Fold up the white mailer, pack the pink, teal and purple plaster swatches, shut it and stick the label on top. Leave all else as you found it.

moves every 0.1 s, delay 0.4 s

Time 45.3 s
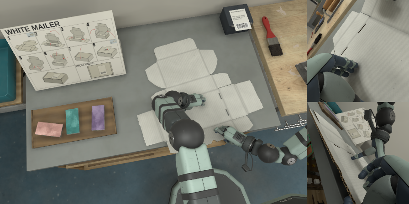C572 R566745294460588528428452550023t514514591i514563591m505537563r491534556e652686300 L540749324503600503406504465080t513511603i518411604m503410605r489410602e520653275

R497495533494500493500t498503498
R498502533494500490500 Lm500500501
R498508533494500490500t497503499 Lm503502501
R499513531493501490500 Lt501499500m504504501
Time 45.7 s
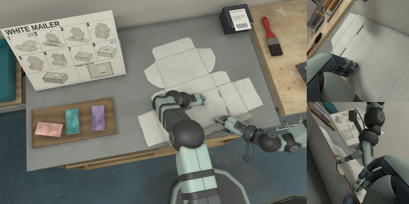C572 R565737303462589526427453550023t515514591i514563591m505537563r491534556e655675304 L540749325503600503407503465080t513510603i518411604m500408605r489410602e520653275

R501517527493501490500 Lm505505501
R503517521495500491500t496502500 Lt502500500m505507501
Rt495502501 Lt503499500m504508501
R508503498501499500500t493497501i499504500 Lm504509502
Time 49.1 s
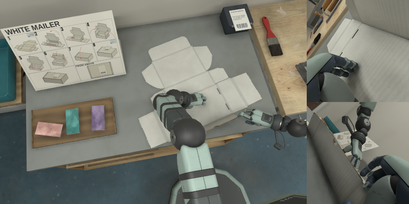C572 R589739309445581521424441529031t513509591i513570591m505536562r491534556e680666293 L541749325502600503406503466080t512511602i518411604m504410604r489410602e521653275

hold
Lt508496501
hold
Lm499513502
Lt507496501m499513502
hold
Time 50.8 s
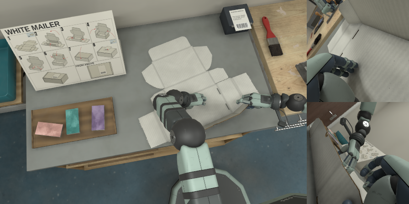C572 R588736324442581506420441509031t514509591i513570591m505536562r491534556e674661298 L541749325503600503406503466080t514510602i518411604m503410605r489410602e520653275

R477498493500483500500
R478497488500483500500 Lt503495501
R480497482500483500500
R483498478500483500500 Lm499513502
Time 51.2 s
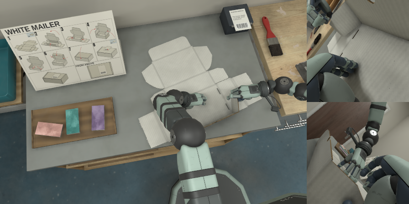C572 R578735328442581491420441487031t513509591i513570591m505536562r491534556e661663304 L541749325502600502406503466080t514511602i518411604m503410605r489410602e521653275

R487500475500483500500t500499500
R490501472500483500500 Lm500513503
R494504471500483500500
R498506473500484500500
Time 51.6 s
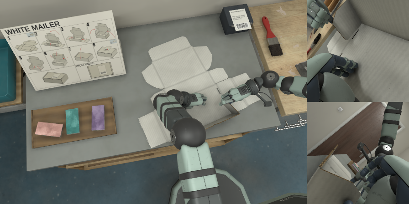C572 R570734321447581476426441467031t512509591i513570591m505536562r491534556e650666307 L541749325502600502406503466080t513511602i518411604m503410605r489410602e521653275

R500504483500490500500t501500500
hold
hold
R499500503500502500500
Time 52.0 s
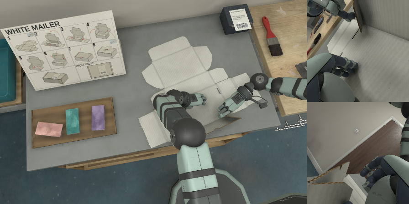C572 R567735309455581463437441449032t512508591i513570591m505536562r491534556e642666308 L541749325502600502406503466080t513510602i518411604m503410605r489410602e521653275

R500497518500508500500
R503494535500515499500
R511497540500518499500t501501500
R517501537500517500500 Lm499514502
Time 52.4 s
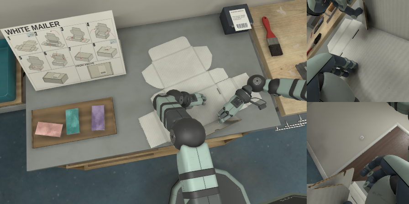C572 R568736306457581460441441445032t512508591i513570591m505536562r491534556e640666309 L541749325502600502406503466080t513510602i518411604m503410605r489410602e521653275

R517504535503514498500
R513505534506510494500t499500500
R503507532509508490500 Lm500514502
R494508530511507488500
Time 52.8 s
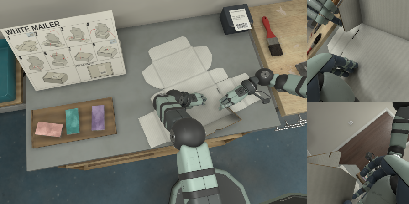C572 R571735321450581471430442459031t513509591i513570591m505536562r491534556e645667308 L541749325502600502406503465080t513510602i518411604m503410605r489410602e521653275

R492509530512506488500
R494510531512506488500
R500513533512507490500
R506517534511508491500
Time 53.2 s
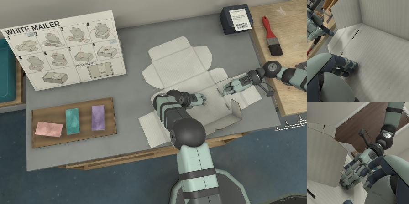C572 R575737336455588487419453466031t513509591i513570591m505536562r491534556e647666308 L541749325503600502406503466080t513510602i518411604m503410605r489410602e521653275

R510519534509507492500
R510518532509506494500
R506519520506505497500
R502518508
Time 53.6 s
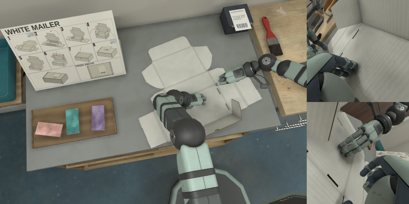C572 R574743352469595508409473468031t512509591i513570591m505536562r491534556e639664309 L541749325503600502406503466080t513510602i518411604m503410605r489410602e521653275

R500512501501501499500e495514496
Re498507498
R499509499t500497501 Lm501514502
hold
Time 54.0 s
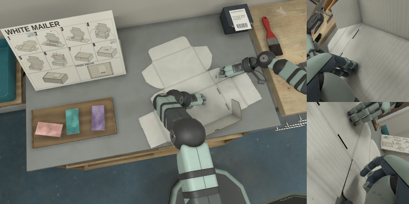C572 R578751364477595520405482473030t513510591i513570591m505536562r491534556e634673307 L541749325503600502406503465080t513510602i518411604m503410605r489410602e521653275

Rt499496501
Rt499495501
Rt498495501 Lm502511502
Rt498495501 Lm502510502
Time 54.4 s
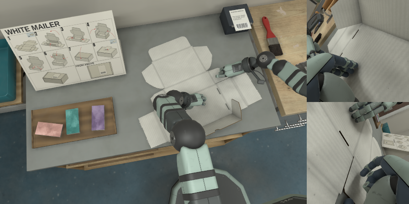C572 R578751364478595522405484474029t514511591i513570591m505536562r491534556e633675307 L541749325502600503406503465080t512510602i518411604m502412605r489410602e521653275

hold
Rt498494500 Lm502509502
Rt497494500
Lm502509502
Rt497494500 Lm502508502
Lm503508502
Rt497494500
Lm503507502
Rt497493500
hold
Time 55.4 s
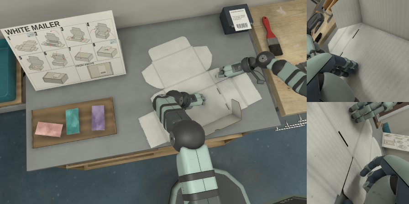C572 R578751364479595522405485474030t513510591i513570591m505536562r491534556e632675307 L541749325502600503406503465080t513509603i518411604m503412606r489410602e520653275

Lm503507501
R501510497 Lm502506501
Rt500495500
R501509497t502496500e503507499 L498512495e502507500
Rt503497500e505506501 Lm502505502e503508500
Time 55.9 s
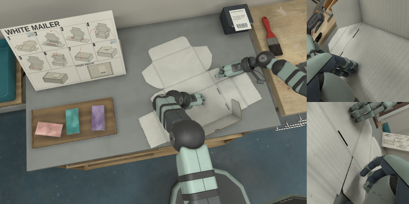C572 R578751364479595522405485474032t511508591i513570591m505536562r491534556e632675307 L540748325502600503407503465080t513508603i518411604m503412606r489410602e520653275

Rt505499500e506506502 Le502508500
Re506506502 Le501508500
R500509496t506500500e506507501 Lm502504502e501509500
Rt507500500e504509501 L498513495e501509500
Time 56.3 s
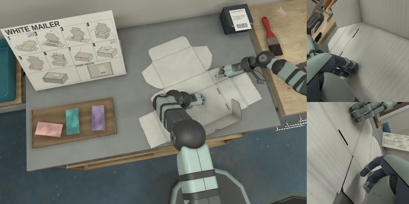C572 R578751365479595522405485474035t508506591i513570591m505536562r491534556e633674307 L541749325502600503407503465080t514509603i518411604m504412605r489410602e521653275

R499510495t507500500
Rt507500500
Rt508500500 Lm501503502
Rt508500500
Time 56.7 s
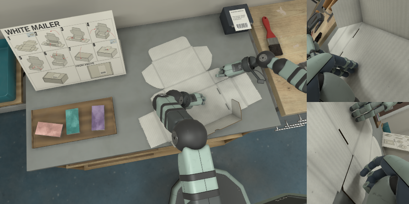C572 R578751365479595522405485474033t509507591i513570591m505536562r491534556e635673309 L540749325502600503407503465080t514508603i518411604m504412605r489410602e522654275

R498509494t508500500
hold
Rt509500500 Lm501502501
hold
hold
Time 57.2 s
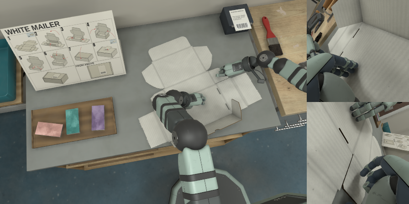C572 R579751365479595523405485474032t511508591i513570591m505536562r491534556e636673309 L540748325502600503407503465080t514508603i518411604m504412606r489410602e522654275

hold
Rt508499500 Lm500501501
hold
hold
hold
Lm501500501
Lt503498500
hold
hold
hold
Rt508498500
hold
Lm500500502
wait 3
R499510494
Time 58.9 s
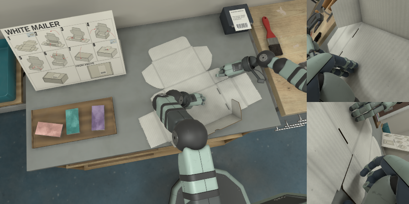C572 R578751365478595522405485473031t513509591i513570591m505536562r491534556e636673309 L540749325502600502406503465080t514508602i518411604m504411605r489410602e522654275

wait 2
Rt507499500
Lm500500501
hold
R500510493t507498500 L499513495498500501500 B501498502
R500510491498501501500 L499513494498501501500 B501495505
R501510490498502501500 Lm501500500 B502492508
R502510489498502501500 L500513494498501500500 B502490511
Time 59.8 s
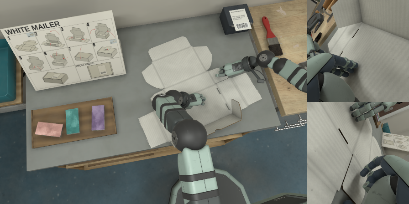C572 R578751365479595522405485473031t513509591i513570591m505536562r491534556e636673309 L540748325502600503406503465080t514507602i518411604m503410606r489410602e522654275

R503510489497502501500t507499500 L500513494498502500500 B503488512
R503510488497503501500 L499513493498503500500 B503487513
R503510488498503501500 L499513493498503500500 B503487514
R504510488498503501500t507499500 L499513493498502500500 B503486515
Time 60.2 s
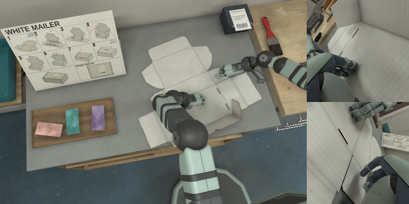C572 R578751365478595523405485473032t513508591i513570591m505536562r491534556e637671311 L540749325502600503407503465080t513507602i518411604m503410605r489410602e523654275

R503510488498503500500 L499513493498502500500 B503487514
R503510488498503500500 L499513493498502500500 B503488513
R502510489 L499513493498502500500 B503489511
R501510490498501501500 L499513493498502500500m500500502 B502491509
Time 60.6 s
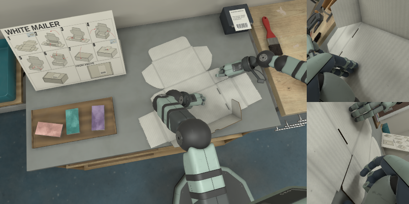C572 R578751365478595522405484473032t513509591i513570591m505536562r491534556e640667316 L540749325501600502406502465080t514507602i518411604m503410605r489410602e525654275

R501510491498501501500t506499500e507505500 B501494506
R500510492498501501500 B501497503
L499513495498500500500
hold
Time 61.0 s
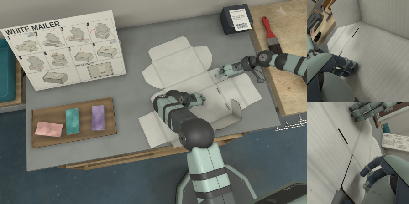C572 R578751365478595522405485473031t513509591i513570591m505536562r491534556e642664321 L540749325501600502406502465080t514508602i518411604m504410605r489410602e527654276

hold
R499501500500500500500 L499501500500500500500
hold
R499501499 Lt501500501
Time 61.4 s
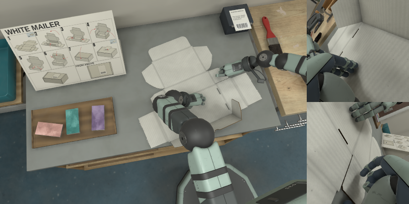C572 R578751365478595522405485473031t513509591i513570591m505536562r491534556e644663323 L540749325502600503406503465080t514508602i518411604m503411605r489410602e527655276

Rt501500500 Lt498500501
Rt500500501 Lt497500501m499501500
Rt499500500 Lt497499500
Rt498500500 Lt497499500m500500499
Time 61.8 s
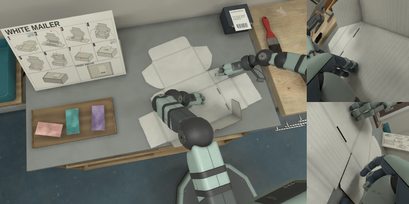C572 R578750366479595523405485473032t518508591i513570591m505536562r491534556e644663323 L540748325502600503406503465080t517507603i518411604m504410606r489410602e527654276

Rt498500500 Lt497498500
Rt497500500 Lt496498500
L499501499
Rt497500500
Lt496498500
Rt498500500
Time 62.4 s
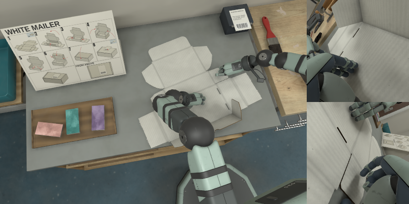C572 R578750366479595522405485473032t516509591i513570591m505536562r491534556e644663323 L540748325502600503406503465080t515507603i518411604m503410605r489410602e527654276

hold
Rt498500500 Lt496498500
hold
hold
hold
Lm500501500
Rt501499500
hold
hold
Rt501499501
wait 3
R495499497
R491497496500500501500 Lm499501500
R493494496498498507500t501500500
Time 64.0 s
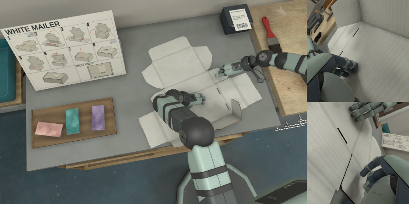C572 R578751365478595522405485473031t512509591i513570591m505536562r491534556e644663323 L540748325502600502406502465080t513507603i518411604m504410605r489410602e527654276

R498491498497496513500
R502491498497495516500t500501499
R502491498497495517500 Lm501500500
R501490498496495518500 Lm501499500
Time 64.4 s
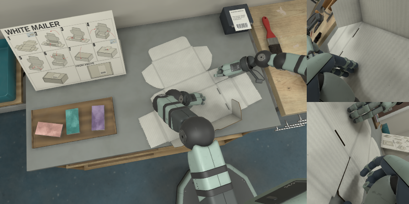C572 R575750364476595521405483472032t513508592i513570591m505536562r491534556e643662323 L540748325502600502406502465080t513507603i518411604m503411605r489410602e527654276

R502490498496496517500
R502490498497496516500
R502490498497496514500
R499489496498497509500
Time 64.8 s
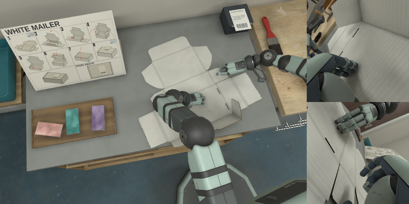C572 R575746364453587513415459467031t513509591i513570591m505536562r491534556e649672322 L540748325502600503406502465080t512507603i518411604m503411605r489410602e527654276

R494486495499499505500 Lt498498500
R487482493500500500500
R482482491501501495500
R477484490502503491500 Lt499498501m500499501
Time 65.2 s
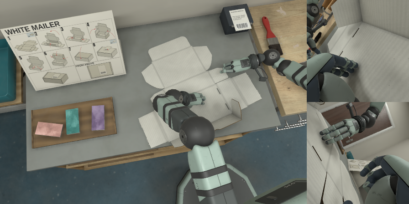C572 R576741363434575505428439465031t513509591i513570591m505536562r491534556e651687318 L540749325502600502406502465080t512507603i518411604m504411605r489410602e527654276

R473489488503504487500
R469494487504504484500
R466501486504505483500
R465510485504505482500e467476499
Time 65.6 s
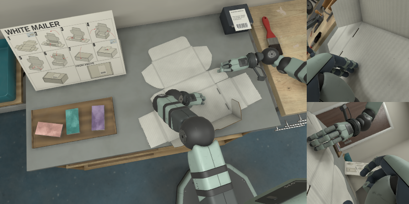C572 R570734361436577506427441466031t513509591i513570591m505536562r491534556e651680320 L540749325502600502406502465080t512507603i518411604m504410605r489410602e527654276

R467518486504505482500e462487497
R473526488503504484500 Lt499499500m500499499
R479531491503504486500
R489521495502503491500 Lt500499500m500500499
